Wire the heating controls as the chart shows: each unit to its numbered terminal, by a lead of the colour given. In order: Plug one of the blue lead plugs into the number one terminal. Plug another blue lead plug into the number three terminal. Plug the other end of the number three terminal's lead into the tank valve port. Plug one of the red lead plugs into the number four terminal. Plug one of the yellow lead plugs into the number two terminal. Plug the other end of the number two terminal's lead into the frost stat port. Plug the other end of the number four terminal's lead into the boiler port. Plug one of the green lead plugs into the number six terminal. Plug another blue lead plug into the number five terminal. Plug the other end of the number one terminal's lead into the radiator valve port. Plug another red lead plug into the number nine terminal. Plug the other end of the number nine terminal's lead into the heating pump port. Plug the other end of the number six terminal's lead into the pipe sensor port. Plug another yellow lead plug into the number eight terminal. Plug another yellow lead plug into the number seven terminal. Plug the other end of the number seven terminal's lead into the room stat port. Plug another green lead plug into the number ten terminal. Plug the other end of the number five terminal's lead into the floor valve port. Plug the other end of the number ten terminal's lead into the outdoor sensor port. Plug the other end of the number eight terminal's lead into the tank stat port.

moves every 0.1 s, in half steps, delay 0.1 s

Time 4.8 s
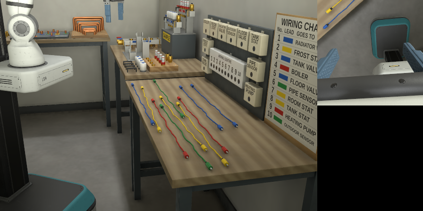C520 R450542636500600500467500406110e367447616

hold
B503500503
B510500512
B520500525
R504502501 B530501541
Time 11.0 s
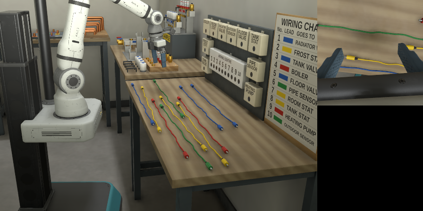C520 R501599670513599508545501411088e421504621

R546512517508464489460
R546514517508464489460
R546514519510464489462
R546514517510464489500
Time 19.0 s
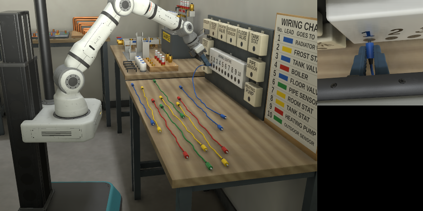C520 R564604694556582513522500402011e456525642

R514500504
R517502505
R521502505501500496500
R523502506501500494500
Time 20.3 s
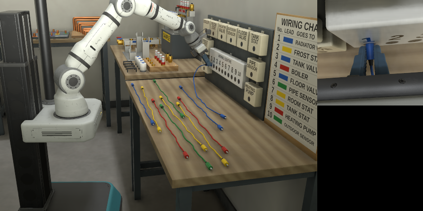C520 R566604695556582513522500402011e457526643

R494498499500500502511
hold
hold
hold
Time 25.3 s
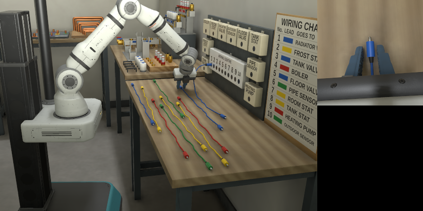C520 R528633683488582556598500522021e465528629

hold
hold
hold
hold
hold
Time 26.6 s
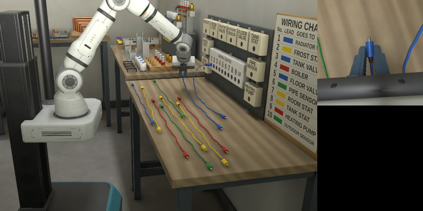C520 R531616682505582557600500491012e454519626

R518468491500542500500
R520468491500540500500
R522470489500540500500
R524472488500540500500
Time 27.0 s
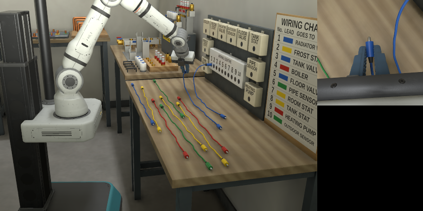C520 R534610680521582553593500463012e447514624

R528474488500540498500
R530476487500540498500
R534480487500540500500
R534482487500540500500
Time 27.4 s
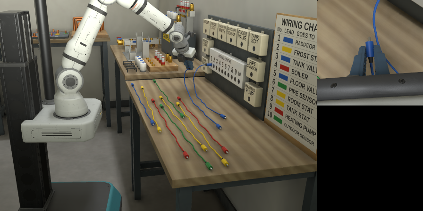C520 R540604678535582546579500439012e443512624

R536488488498542500500
R536492488498542500500
R538496490500542500500
R540500492502540498500
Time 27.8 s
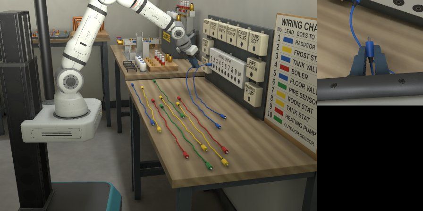C520 R548602675547582533558500419012e443512625

R537502494500540498500
R537506494500540500500
R543510499500538500500
R544510501500532500500
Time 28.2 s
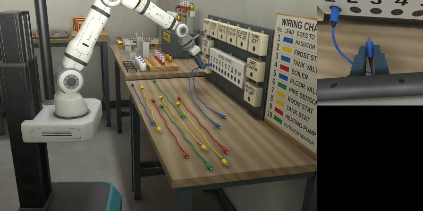C520 R556603674554582519534500406012e446515628

R530508501500520500500
hold
R500498500
hold
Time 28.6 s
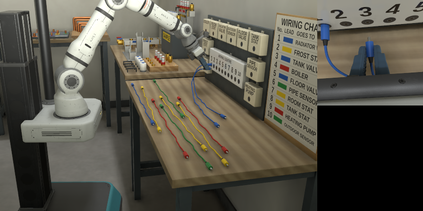C520 R561604674556582513522500402012e451518632

hold
hold
R510498504
R523498506
R529498507500502502500
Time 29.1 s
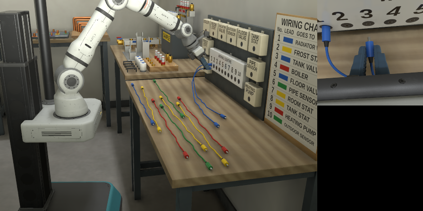C520 R562604674556582513522500403012e451518632

R527500506
R523500506500500498500
R522502503
R520500503501500496500
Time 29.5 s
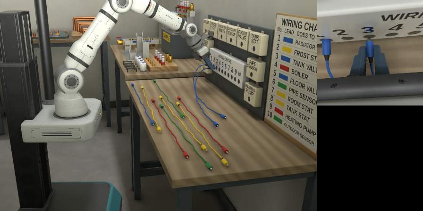C520 R567604675556582512522500402012e455521633

R521502505
R523502506
R521502505503500496500
R519504505
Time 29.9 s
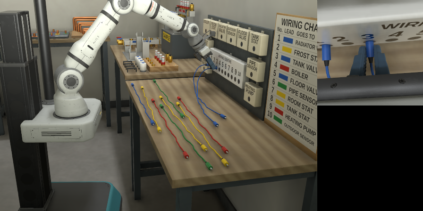C520 R569604676556582512521500402012e457523634

hold
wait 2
R508502501500500498500
R496500499500500500500
R494498499
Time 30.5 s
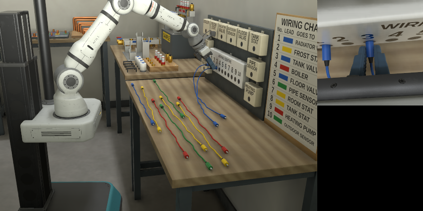C520 R569604676556582512521500402012e457523634

hold
R494498499500500502500
hold
hold
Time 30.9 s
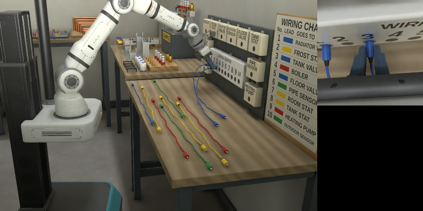C520 R569604676556582512521500402012e457523634

R494498499500500502511
hold
hold
hold
hold
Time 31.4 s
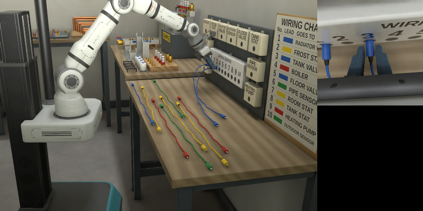C520 R569604676555583512521500402022e457523634

hold
R496496497
R483478493
R466456486500504500500
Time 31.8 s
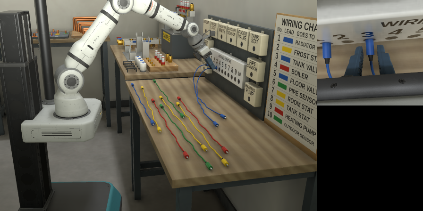C520 R568604676555583512521500402023e456522634

R448446467500514498500
R438452446500526500500
R441468424500534500500
R451482411500536500500
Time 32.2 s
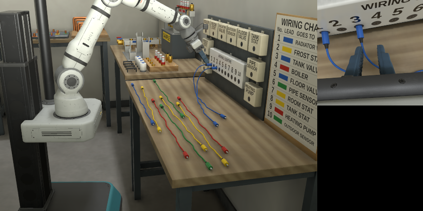C520 R557594668556582506509501400023e446515629

R463496403500538500500
R472500398500538500500
R480506398498538502500
R486510397498538502500
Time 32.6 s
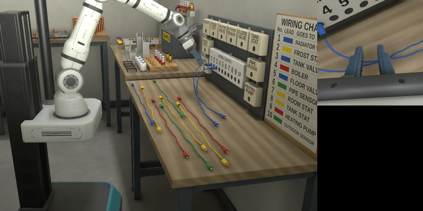C520 R550593648556582491483501401023e437510623

R492514395500540500500
R496514396500540500500
R500516397498538500500
R504520397498538500500
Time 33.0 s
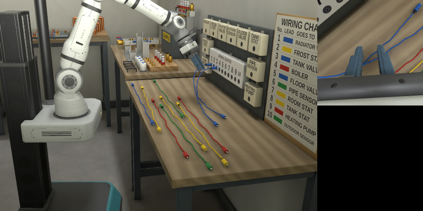C520 R548596627551582476457501410023e436509619

R506522398498538500500
R508524398500538500500
R510528400500538500500
R512528401500538500500
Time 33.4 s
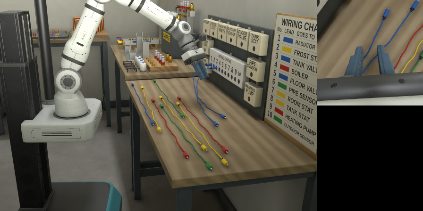C520 R550601606543582463435501424023e441510616

R513532403498538500500
R513534405498538500500
R513538407498538500500
R513540409500538500500
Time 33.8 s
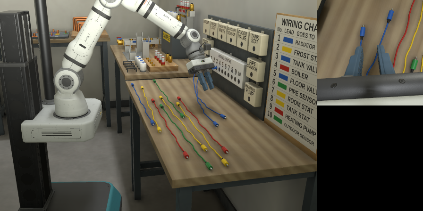C520 R552607586532582453417500445023e450515611

R512546411500538500500
R510548412498538500500
R505548420498532500500
R501542433498524500500
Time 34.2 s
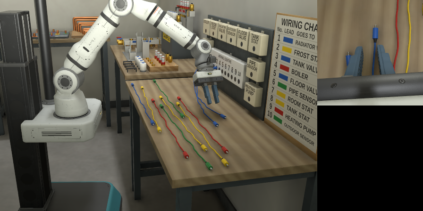C520 R554617568518582446405500469023e462522606

R498526459500512500500
hold
hold
hold
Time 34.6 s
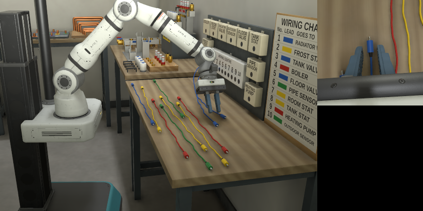C520 R554621560513582445403500476023e467527602

hold
hold
R504520490
R507538483
R507544483
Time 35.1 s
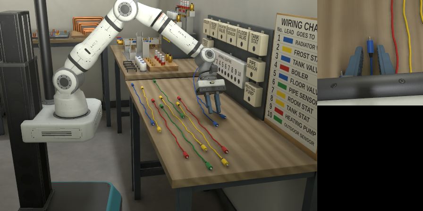C520 R555624559514582444403500476023e467527602

R502534490
R499528496
R500528498
R500518500
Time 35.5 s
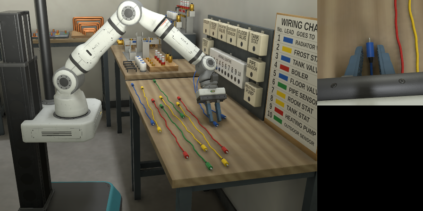C520 R555631558514582444403500476023e471531600

hold
hold
R500498500500500500477
hold
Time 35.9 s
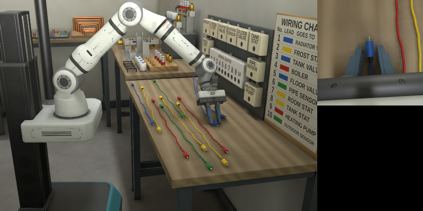C520 R555633558514582444403500476023e472532600

hold
hold
hold
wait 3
R499472504
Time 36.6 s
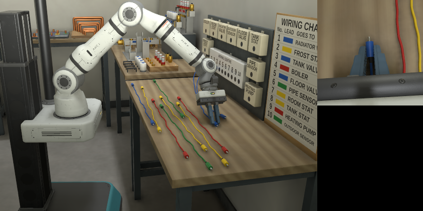C520 R555632558514582444403500476012e472532600

R497444516500498500500
R493430545500490498500
R488440575500480500500
R485448595500474500500
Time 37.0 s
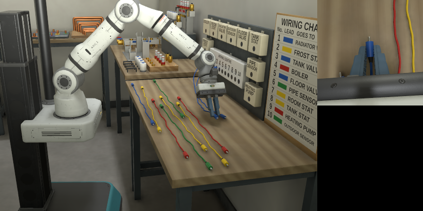C520 R555624561515582445404500474012e467527602

R484456601500470500500
R484462603500470500500
R484466603500470500500
R481470604500470500500
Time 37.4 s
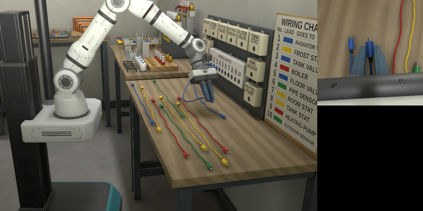C520 R552614581526582449411500455012e457519610

R481474606502470500500
R481476608502470502500
R483478609500470502500
R482482611500470500500
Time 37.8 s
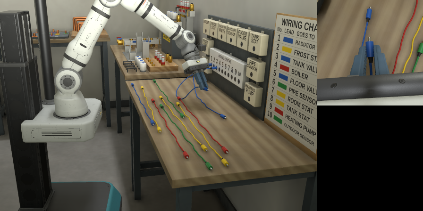C520 R548609603536582455422500437012e448514617

R482486611500470500500
R482488611502468500500
R482490611502468500500
R484492611502470500500
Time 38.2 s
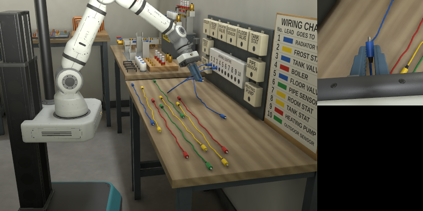C520 R545606626545582464438500422012e442511622

R484494613500470500500
R486498613500470500500
R486500613500470500500
R488502612502470500500
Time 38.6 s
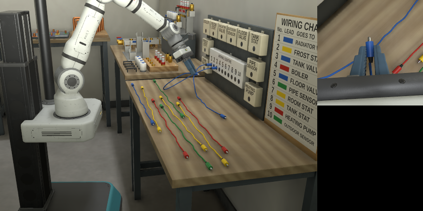C520 R542604649552582474456500410012e439511628

R488504614502468500500
R490508614500468500500
R492510614500470500500
R496512613500470500500
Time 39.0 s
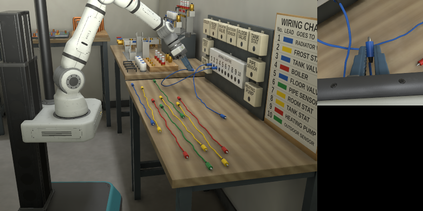C520 R539605672556582486476500403012e439513635

R500514613502470500500
R504518612502468500500
R511520611502468500500
R521524607500470500500
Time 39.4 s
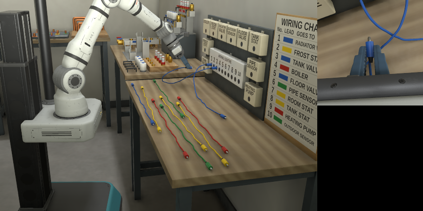C520 R539608695557582498497500400012e442517644

R534528603500472500500
R546530582500476500500
R552526557502480498500
R536516528
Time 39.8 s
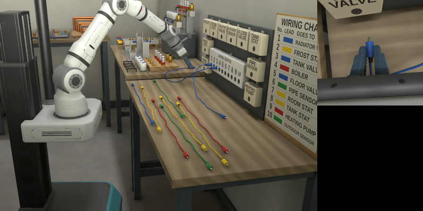C520 R546614716556582509517499401012e450527654

R515506508
R500498500500500500500
R500498498
hold
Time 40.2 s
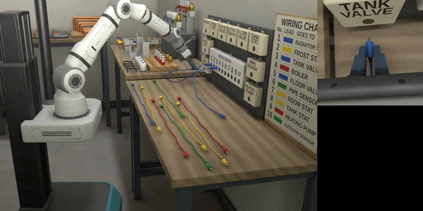C520 R550616719556582513522500402012e453530656

R502500500
R514498502
R528498504
R533500507
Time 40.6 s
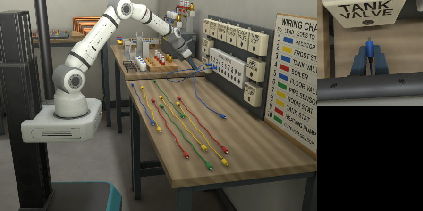C520 R551616719556582512522500402012e454531656

R531500507
R525500506
R522502503500500498500
R520502503
